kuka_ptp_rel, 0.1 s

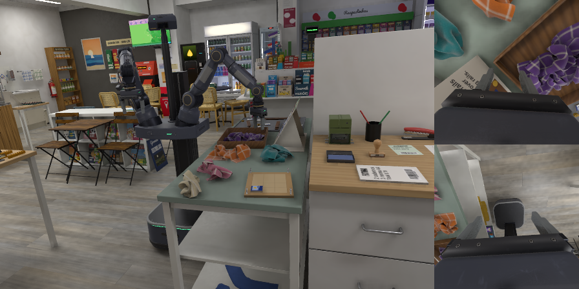R joints -47 35 -18 83 -7 74 34, 444 4 306, 0 0 -100, 0 -100 0, 110. L joints 76 19 -12 95 4 47 -129, 96 639 133, 0 0 -100, -65 -76 0, 57. Torso joints 558. Base. Camera 1877 1001 576, -90 -33 -28, -32 95 -8

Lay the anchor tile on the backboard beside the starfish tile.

R: PTP_REL {A1 -0.02, A2 -0.06, A3 0.00, A4 0.06, A5 -0.01, A6 -0.02, A7 0.01}
SET_base({forward -25.3, left 0.4, turn_left 0.04})
